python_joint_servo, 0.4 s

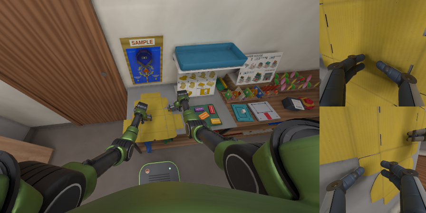R joints 2 28 50 -6 -78 -92, 619 -172 832, -1 56 -83, -2 83 56, 37, tips 0 -28 146, 12 26 147, -12 26 147. L joints -16 19 61 -16 -84 -70, 551 61 801, 2 -40 -92, -2 92 -40, 24, tips 0 16 141, 12 -25 147, -12 -25 147. Torso joints 733. Base. Head -6 57. Camera 100 -7 1725, 54 -5 -84, -10 -99 0
right.servo_j([0.032, 0.496, 0.870, -0.110, -1.355, -1.599])
right.gripper.move(0.037)
right.move_thumb(0.000, -0.028, 0.146)
right.move_index(0.012, 0.026, 0.147)
right.move_middle(-0.012, 0.026, 0.147)
left.servo_j([-0.284, 0.329, 1.061, -0.281, -1.474, -1.215])
left.gripper.move(0.024)
left.move_thumb(0.000, 0.016, 0.141)
left.move_index(0.012, -0.025, 0.147)
left.move_middle(-0.012, -0.025, 0.147)
torso.move(0.733)
base.move(0.000, 0.000, 0.000)
head.move(-0.100, 1.000)

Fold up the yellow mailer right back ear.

right.servo_j([0.031, 0.530, 0.770, -0.112, -1.291, -1.592])
right.move_index(0.012, 0.026, 0.146)
right.move_middle(-0.012, 0.026, 0.146)
left.servo_j([-0.284, 0.337, 1.012, -0.267, -1.438, -1.210])
left.gripper.move(0.051)
left.move_thumb(0.000, 0.044, 0.149)
left.move_index(0.012, -0.026, 0.147)
left.move_middle(-0.012, -0.026, 0.147)
torso.move(0.732)
head.move(-0.098, 1.000)
